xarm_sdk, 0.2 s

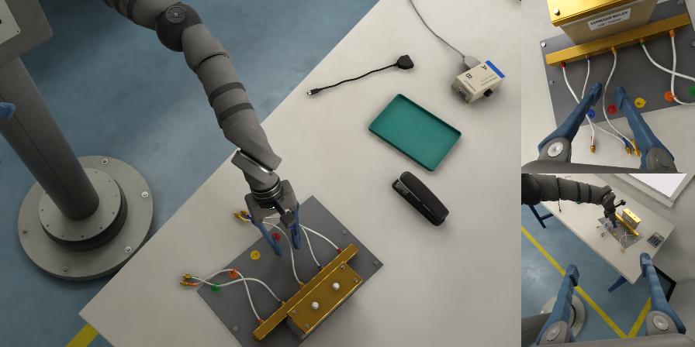R 425 -91 367, 58 54 -61, 80 -53 28, 124. L 833 237 40, 47 -4 -88, -40 -90 -17, 26. Camera 1066 -107 1133, -33 34 -88, 69 73 3
right.set_servo_cartesian([425.0, -91.5, 366.8, 155.1, -48.0, 75.2])
right.set_gripper_position(850)
left.set_servo_cartesian([833.1, 237.2, 40.3, -168.9, -25.8, -28.8])
left.set_gripper_position(180)

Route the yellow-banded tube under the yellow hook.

right.set_servo_cartesian([425.1, -91.4, 366.7, 155.1, -48.0, 75.2])
left.set_servo_cartesian([833.1, 237.2, 40.5, -168.7, -25.8, -28.9])
left.set_gripper_position(2)
